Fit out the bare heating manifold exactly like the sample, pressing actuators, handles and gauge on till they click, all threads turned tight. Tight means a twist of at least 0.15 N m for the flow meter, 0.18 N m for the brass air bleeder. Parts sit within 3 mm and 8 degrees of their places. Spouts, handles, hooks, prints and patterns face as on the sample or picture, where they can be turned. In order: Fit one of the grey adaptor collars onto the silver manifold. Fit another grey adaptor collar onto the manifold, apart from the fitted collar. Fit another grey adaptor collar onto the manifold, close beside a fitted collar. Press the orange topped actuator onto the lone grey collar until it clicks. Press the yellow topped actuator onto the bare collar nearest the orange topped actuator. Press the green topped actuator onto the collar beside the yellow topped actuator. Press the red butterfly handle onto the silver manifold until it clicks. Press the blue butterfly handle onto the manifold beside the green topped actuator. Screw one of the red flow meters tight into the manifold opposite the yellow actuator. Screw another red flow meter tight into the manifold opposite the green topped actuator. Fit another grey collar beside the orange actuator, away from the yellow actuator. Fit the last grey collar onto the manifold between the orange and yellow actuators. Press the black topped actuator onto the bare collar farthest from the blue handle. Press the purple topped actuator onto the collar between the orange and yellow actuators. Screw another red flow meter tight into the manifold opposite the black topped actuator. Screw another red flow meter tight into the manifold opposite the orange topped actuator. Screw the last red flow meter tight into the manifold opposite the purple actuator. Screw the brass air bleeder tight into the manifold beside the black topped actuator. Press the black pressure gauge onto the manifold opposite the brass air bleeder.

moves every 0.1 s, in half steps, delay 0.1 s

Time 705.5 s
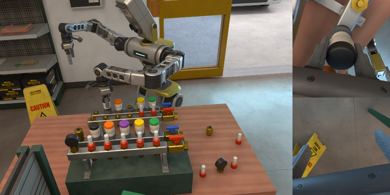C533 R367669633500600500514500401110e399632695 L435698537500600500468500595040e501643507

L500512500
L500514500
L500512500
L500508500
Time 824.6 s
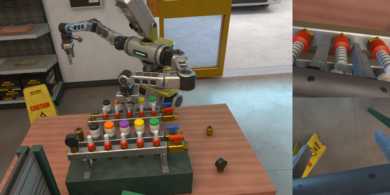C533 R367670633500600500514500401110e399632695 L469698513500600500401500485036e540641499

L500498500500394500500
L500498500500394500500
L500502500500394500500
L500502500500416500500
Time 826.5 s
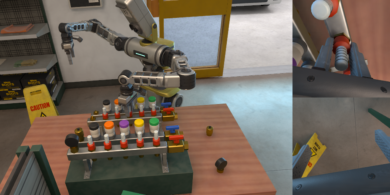C533 R367669633500600500514500401110e399632695 L469697513500600500456500410027e539641499

L500504500500588500500e500496500
L500504500500606500500
L500504500500608500500
L500504498500606500500
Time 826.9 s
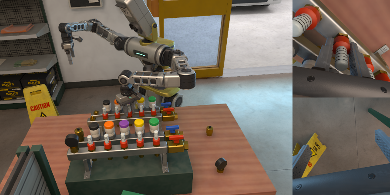C533 R367670633500600500514500401110e399632695 L469698513500600500405500469027e539641499

L500504498500606500500
L500502498500608500500
L500502498500608500500
L500502498500606500500e500500500
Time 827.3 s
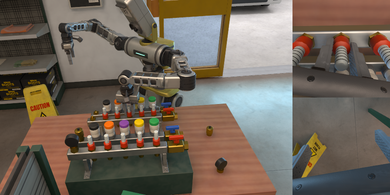C533 R367670633500600500514500401110e399632695 L469698513500600500407500538027e540642499

L500502498500606500500
L500502498500606500500
L498502498500606500500
L498502500500606500500
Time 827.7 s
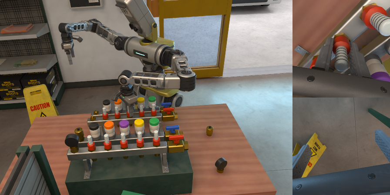C533 R367669633500600500514500401110e399632695 L469698513500600500461500592027e540643499

L498502500500608500500e500498500
L498500500500608500500
L498500500500606500500
L498500500500606502500
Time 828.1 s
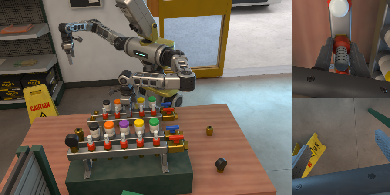C533 R367669633500600500514500401110e399632695 L469698513500600500538500592027e539643499

L498500500500608502500
L498500500500608500500e498498500
L498500500500606500500
L498500500500606500500
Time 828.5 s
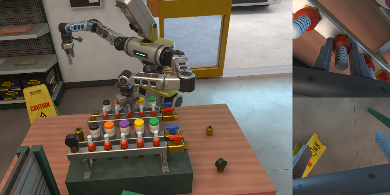C533 R367669633500600500514500401110e399632695 L469698513500600500593500537027e539644499

L500498500500606500500
L500498500500606500500
L500498500500608500500
L500498500500608500500e502498500
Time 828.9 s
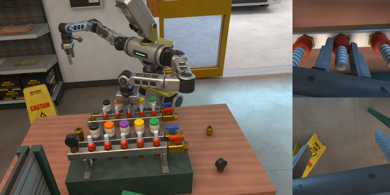C533 R367669633500600500514500401110e399632695 L469698513500600500592500460027e539645499

L500498500500606500500
L500498500500606500500
L500498500500606500500
L500498500500606500500
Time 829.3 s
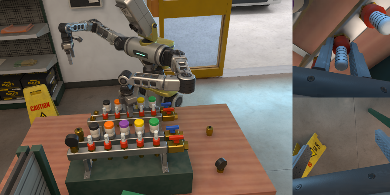C533 R367669633500600500514500401110e399632695 L469698513500600500536500407027e539645499

L500496500500600500500e502498500
L500496500500564500500
hold
hold
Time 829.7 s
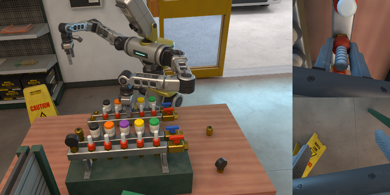C533 R367669633500600500514500401110e399632695 L469698513500600500489500401027e539645499

hold
hold
hold
L500494500
L502492500
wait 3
L500492500500500500510
L500492500500500500509
hold
